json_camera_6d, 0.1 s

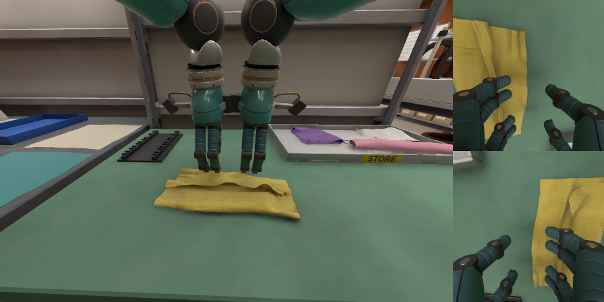R 50 13 353, -3 83 56, -7 56 -83, 50, tips 0 -35 146, 12 32 147, -12 33 147. L -27 12 358, 5 84 55, 13 -55 83, 50, tips 0 34 145, 12 -33 146, -12 -33 147. Base. Head 0 26. Camera 212, 0 -90 -44
{"right": {"position": [0.050, 0.013, 0.353], "rotation": [0.997, 0.061, -0.043, -0.069, 0.556, -0.828], "gripper": 0.050, "thumb": [0.000, -0.035, 0.146], "index": [0.012, 0.032, 0.147], "middle": [-0.012, 0.033, 0.147]}, "left": {"position": [-0.027, 0.012, 0.358], "rotation": [-0.991, -0.027, 0.134, 0.127, -0.548, 0.827], "gripper": 0.050, "thumb": [0.000, 0.034, 0.145], "index": [0.012, -0.033, 0.146], "middle": [-0.012, -0.033, 0.147]}, "base": [0.000, 0.000, 0.000], "head": [-0.002, 0.451]}

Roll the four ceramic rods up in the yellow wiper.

{"right": {"position": [0.050, 0.014, 0.351], "rotation": [0.998, 0.052, -0.048, -0.068, 0.535, -0.842], "gripper": 0.055, "thumb": [0.000, -0.038, 0.146], "index": [0.012, 0.037, 0.147], "middle": [-0.012, 0.037, 0.147]}, "left": {"position": [-0.029, 0.013, 0.356], "rotation": [-0.992, -0.027, 0.124, 0.119, -0.525, 0.843], "gripper": 0.056, "thumb": [0.000, 0.039, 0.146], "index": [0.012, -0.037, 0.147], "middle": [-0.012, -0.038, 0.147]}, "base": [0.000, 0.000, 0.000], "head": [-0.003, 0.451]}
